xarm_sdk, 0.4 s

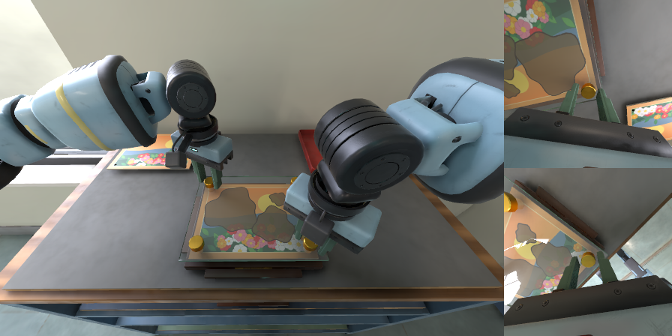R 363 -107 81, 1 -1 -100, -63 -78 0, 34. L 507 99 80, 0 2 -100, 44 90 2, 34. Base. Head 0 44. Camera 221 0 396, 72 0 -69, 0 -100 0
right.set_servo_cartesian([362.5, -106.7, 80.9, 179.8, -0.8, -38.7])
right.set_gripper_position(261)
left.set_servo_cartesian([507.4, 99.1, 80.1, 178.9, -0.7, 153.7])
left.set_gripper_position(261)
base.move(0.0, 0.0, 0.0)
head.move(-0.1, 44.0)

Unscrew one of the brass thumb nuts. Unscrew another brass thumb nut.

right.set_servo_cartesian([362.6, -107.1, 80.8, 179.8, -0.6, -68.4])
left.set_servo_cartesian([507.1, 99.2, 80.4, 179.3, -1.3, 123.9])
base.move(-0.2, 0.1, 0.0)
head.move(-0.2, 44.0)
